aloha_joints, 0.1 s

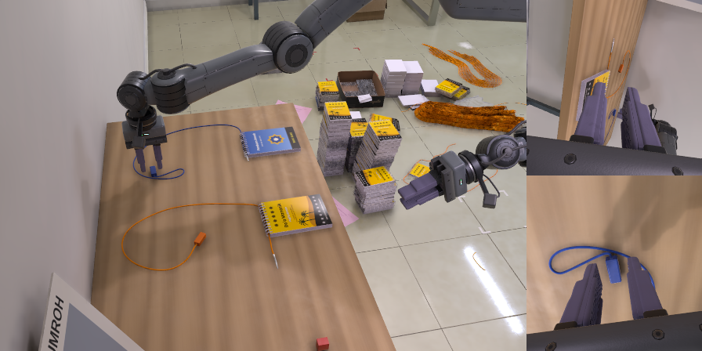R joints 33 40 48 37 31 -86 66, 333 -803 39, 0 0 -100, 40 -92 0, 30. L joints 39 16 -80 92 -5 -17 -46, 455 -204 110, 40 -85 -34, 15 -31 94, 20. Torso joints 449. Base. Camera 1242 -392 830, -75 -11 -66, -13 99 -1
[0.680, 0.283, -1.391, 1.609, -0.086, -0.299, -0.807, 0.22, 0.570, 0.707, 0.833, 0.642, 0.544, -1.505, 1.150, 0.31, 0.449, 0.000, 0.000, 0.000]

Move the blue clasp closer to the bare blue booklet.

[0.681, 0.283, -1.391, 1.609, -0.086, -0.299, -0.807, 0.22, 0.565, 0.713, 0.871, 0.600, 0.535, -1.459, 1.164, 0.31, 0.449, 0.000, 0.000, 0.000]
